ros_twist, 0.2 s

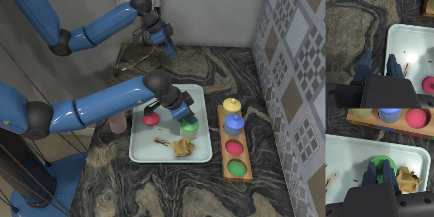R 637 23 97, 48 21 -85, 39 -92 -1, 16. L 562 299 152, 50 0 -86, 0 -100 0, 32. Base. Camera 588 -517 752, -6 66 -75, 100 8 -1

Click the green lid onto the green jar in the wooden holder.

right_twist: {linear: {x: 0.000, y: 0.000, z: 0.000}, angular: {x: 0.00, y: 0.00, z: 0.00}}
right_gripper: {position: 0.000}
left_twist: {linear: {x: 0.000, y: 0.000, z: 0.000}, angular: {x: 0.00, y: 0.00, z: 0.00}}
left_gripper: {position: 0.032}
cmd_vel: {linear: {x: 0.000, y: 0.000}, angular: {z: 0.00}}
